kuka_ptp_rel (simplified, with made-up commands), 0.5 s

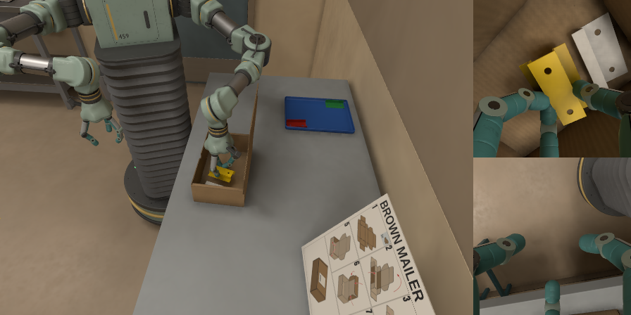R joints 97 35 -105 115 -118 93 115, 443 -140 141, 0 0 -100, -44 90 0, 64, tips 0 -40 147, 34 20 146, -34 20 147. L joints 78 33 -91 79 -130 93 -15, 586 211 49, 7 0 -100, 82 -58 5, 17, tips 0 31 147, 8 -7 142, -4 -7 146. Torso joints 386. Base. Camera 1266 93 802, -68 17 -72, 24 97 0

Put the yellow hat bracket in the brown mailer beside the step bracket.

L: PTP_REL {A1 -1.81, A2 -0.94, A3 -0.04, A4 -2.22, A5 -0.20, A6 -2.03, A7 -0.12}
L: GRIP(2.3)
L: SET_index({index_x 1.1, index_y 0.2, index_z 1.3})
L: SET_middle({middle_x 1.0, middle_y -0.6, middle_z -0.3})
